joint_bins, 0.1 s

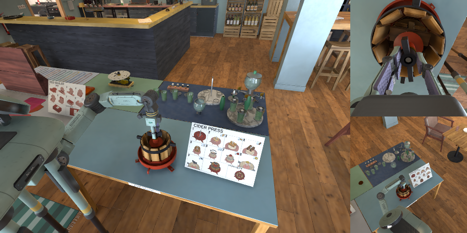R joints 21 113 80 83 -112 -102 -13, 440 -491 213, 0 0 -100, -99 10 0, 30. Torso joints 608. Base. Camera -333 -683 952, 78 7 -62, 6 -100 -4

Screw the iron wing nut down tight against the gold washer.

128 128 128 128 128 128 130 1 128 128 128 128
